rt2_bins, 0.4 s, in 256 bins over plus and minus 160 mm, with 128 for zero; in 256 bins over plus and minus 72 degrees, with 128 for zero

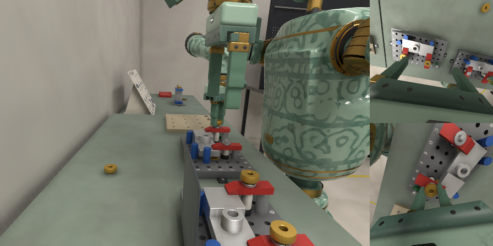R 328 -25 85, 0 0 -100, 73 68 0, 29. L 419 343 224, -1 -1 -100, 0 -100 1, 110. Base. Camera 514 703 269, -10 -96 -25, -99 9 6

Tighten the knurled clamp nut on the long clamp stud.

0 129 127 128 128 127 43 255 128 128 128 128 128 128 0 128 128 128
